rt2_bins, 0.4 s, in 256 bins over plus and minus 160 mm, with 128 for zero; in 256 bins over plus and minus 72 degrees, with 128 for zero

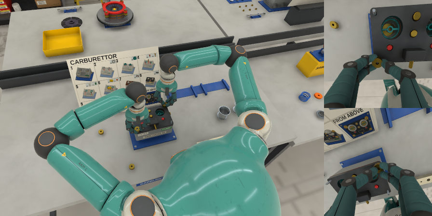R 430 -136 143, 1 -1 -100, -58 -81 0, 3, tips 0 -9 144, 12 11 147, -12 11 146. L 390 40 129, 0 1 -100, -43 -90 -1, 5, tips 0 13 146, 12 -9 147, -12 -9 147. Base. Camera -35 287 932, 45 -40 -80, -60 -80 6

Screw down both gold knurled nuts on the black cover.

0 129 128 134 128 127 128 255 128 128 128 128 128 128 128 128 128 129 128 128 128 128 128 255 128 128 128 128 128 128 128 129 128 128 128 128
